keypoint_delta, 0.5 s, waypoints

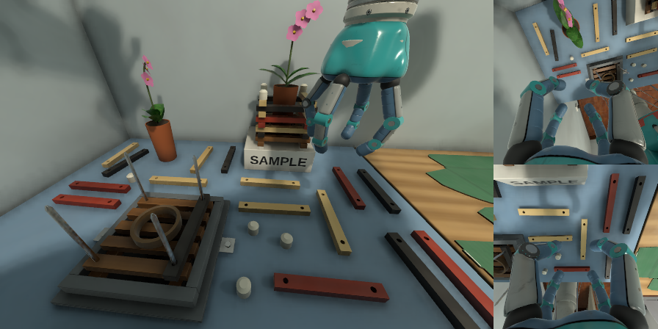R 130 98 223, -1 100 0, 63 1 -78, 59, tips 0 -36 123, 36 0 123, 0 36 123, -36 0 123. L -250 -82 302, 0 100 0, 91 0 42, 43, tips 0 28 123, 28 0 123, 0 -28 123, -28 0 123. Base. Head -25 33. Camera 245, 0 54 84, 100 0 0

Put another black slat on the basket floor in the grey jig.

R645583550498500504506500499t500499500i500500500m500500500r500500500 L500500500504500502495500498t500500499i500500500m500500500r500500500 B500500500 E500500
